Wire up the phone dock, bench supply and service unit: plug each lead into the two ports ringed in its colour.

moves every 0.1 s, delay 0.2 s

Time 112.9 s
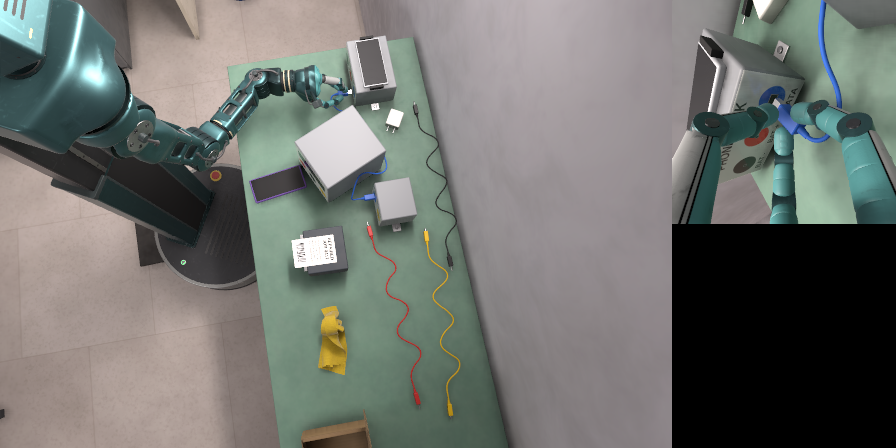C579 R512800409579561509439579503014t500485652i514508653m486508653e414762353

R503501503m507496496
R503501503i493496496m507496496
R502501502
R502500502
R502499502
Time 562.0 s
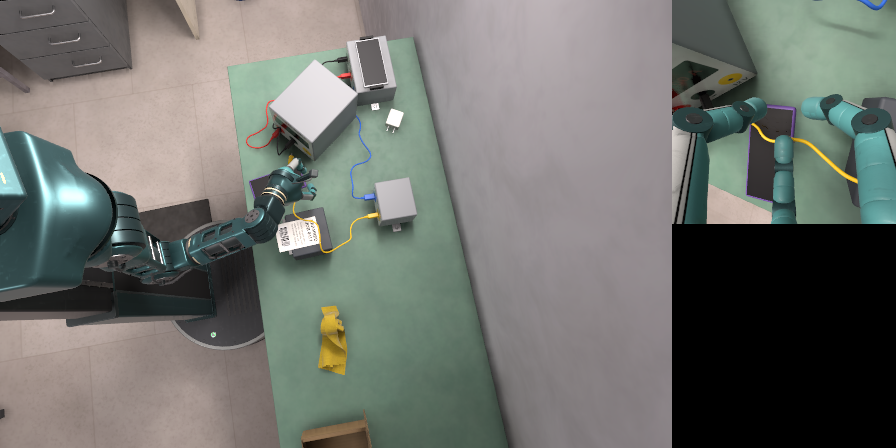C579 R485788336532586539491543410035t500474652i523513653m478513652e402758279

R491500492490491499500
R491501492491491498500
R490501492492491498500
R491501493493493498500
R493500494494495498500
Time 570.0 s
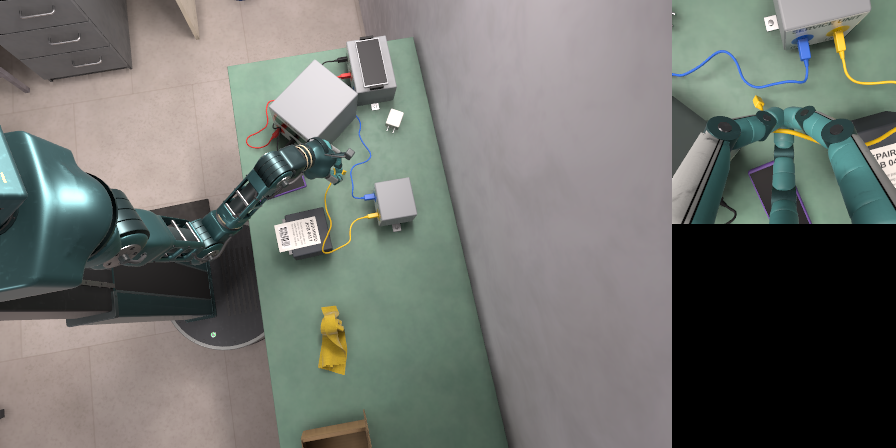C579 R510776338544590497449522417000t500493652i505503654m494504653e427758292

R510499502500501499500
hold
hold
hold
hold
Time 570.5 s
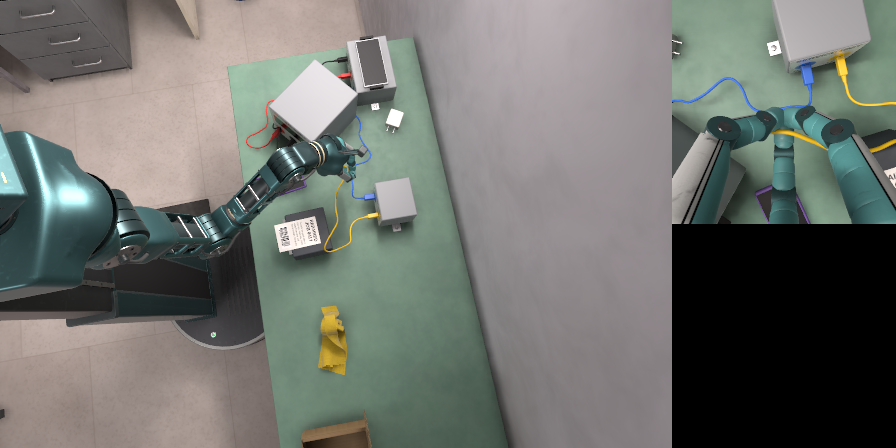C579 R517776340546589496448523418000t500493652i505503654m494504653e432757294

R495502500
R489503499
R487503498
R488504498
R489508498
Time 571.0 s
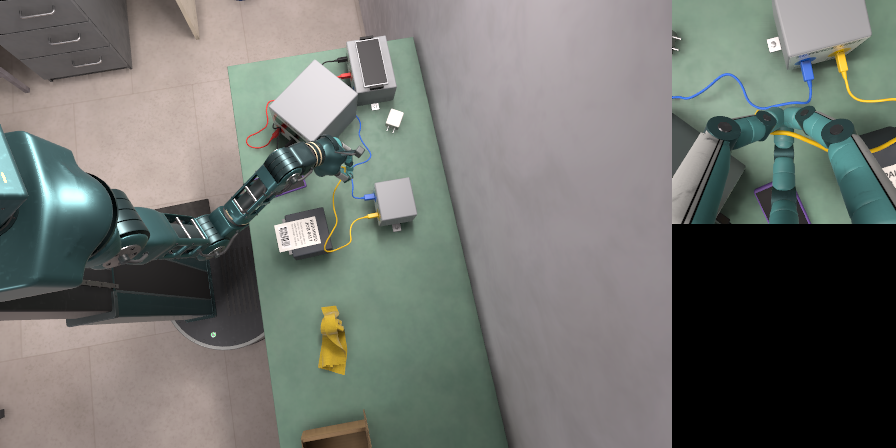C579 R515776339546588496448523418000t500493652i505503654m494504653e430757293

R491511498
R493513498
R493514498500501501500
R492514498
R492514498500499501500
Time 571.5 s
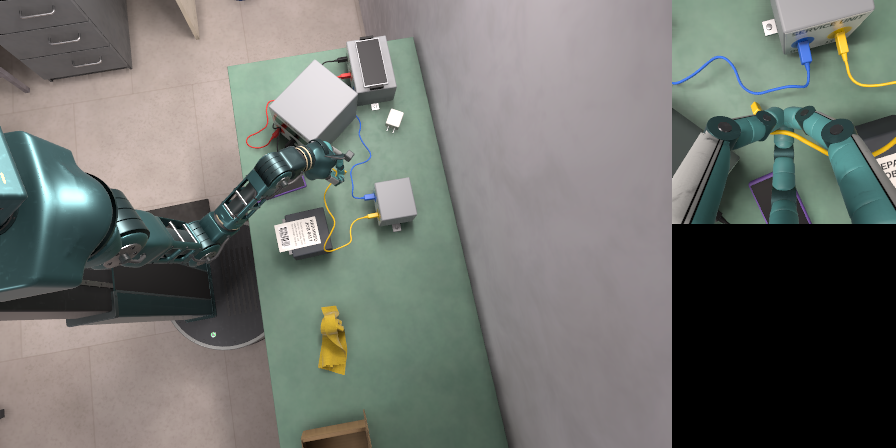C579 R510781338547588496448524418000t500493652i505503654m494504653e424759290

R490515497
R488516496500499501500
R486516496500499502500
R485515496500499502500
R484515495500498502500
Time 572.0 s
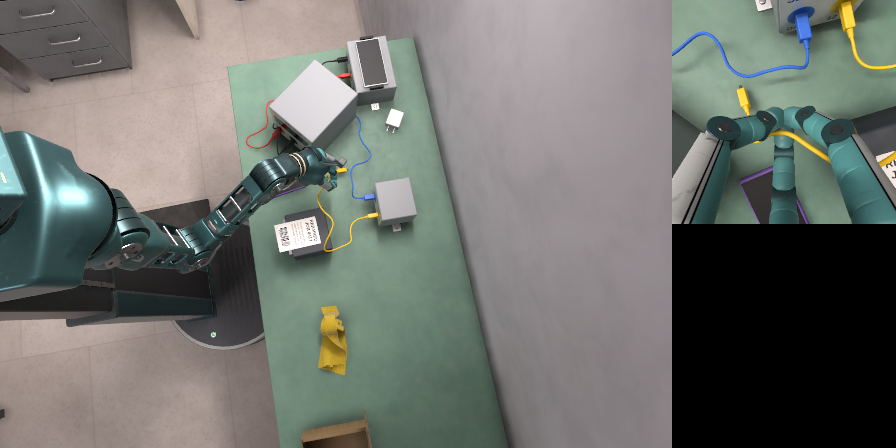C579 R504789337545589496448523418000t500493652i505503654m494504653e419759286

R485515495500498501500
R484514495500498501500
R483512495500497502500
R482511495500497502500
R482511494500497502500
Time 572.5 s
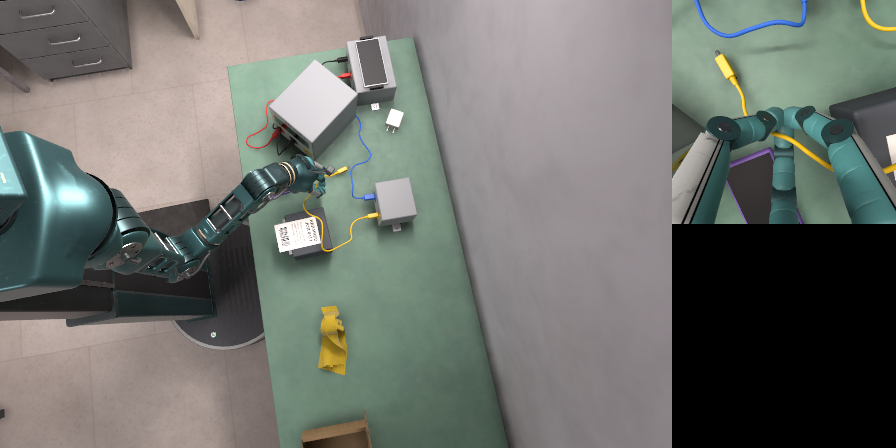C579 R496797335542591497450521416000t500493652i505503654m494504653e412759280

R483510494500497502500
R485507495500497501500
R491504497500498501500
hold
hold
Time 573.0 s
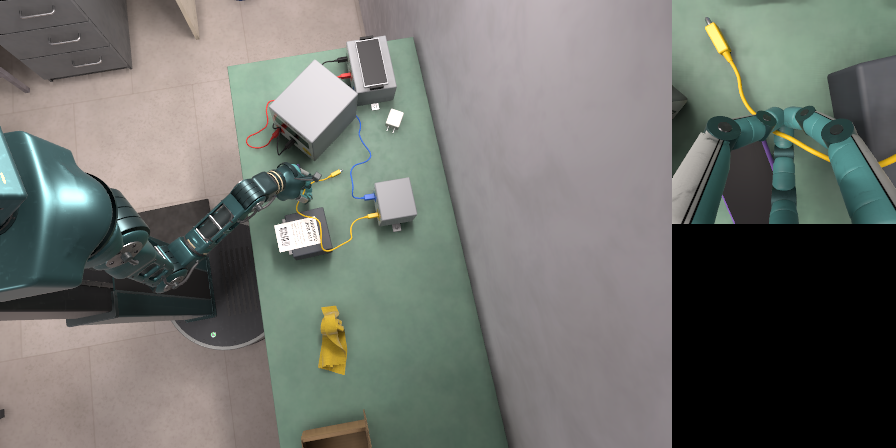C579 R487802332540592500454520413000t500493652i505503654m494504653e405758275

hold
hold
Rt500510495i484491490m514492491
Rt500501497i494497494m505497495
Rt500490499i508505498m492504498
Rt500485500i514508499m487508500
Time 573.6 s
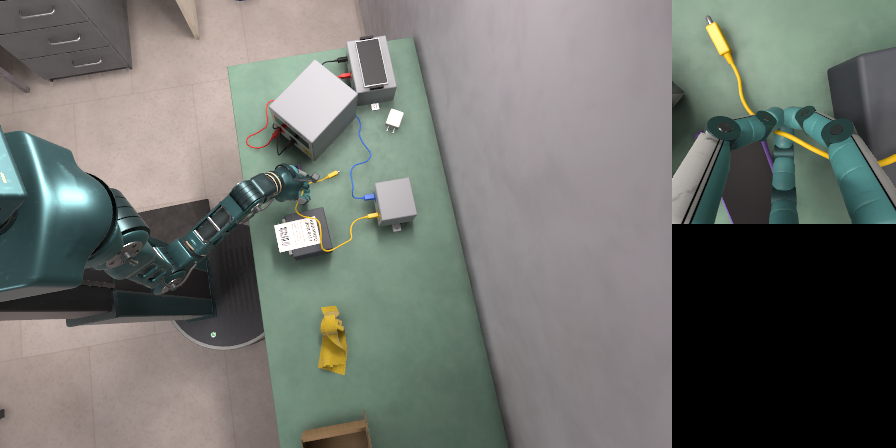C579 R486803332539592500455519413000t500493652i505503654m494504653e405758274

Rt500486501i514508500
hold
hold
hold
hold
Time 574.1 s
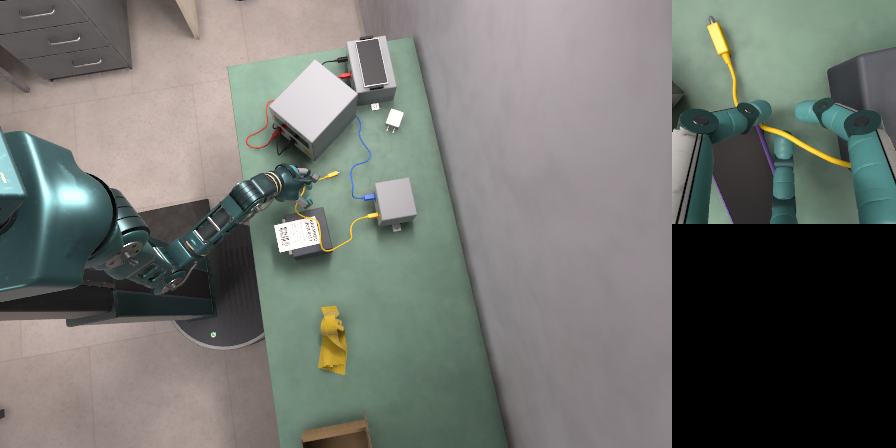C579 R486803332539592500455519413027t500477652i518511652m482511653e405758274

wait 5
R499498500
R497493500
R495488500
R494485500
R494485500
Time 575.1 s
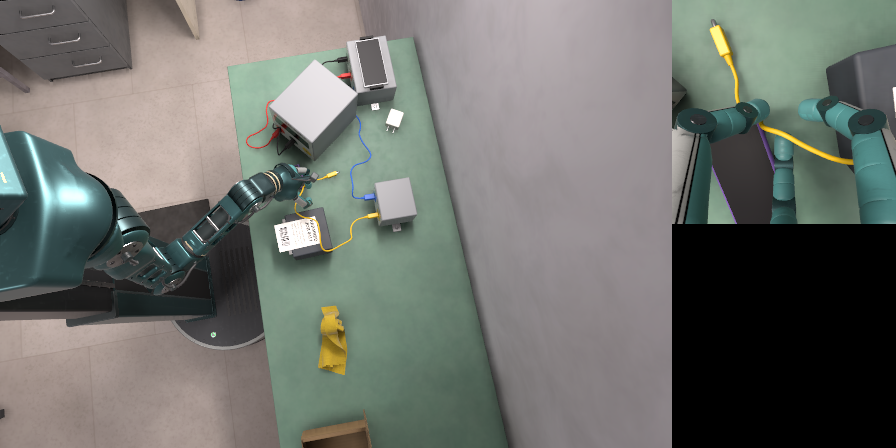C579 R485801332539592500454519413030t500477652i520512652m480511653e405758274

R495485500
R497483501500498499500
R500480503500497498500
R502479503500496498500
R503480504500496498500
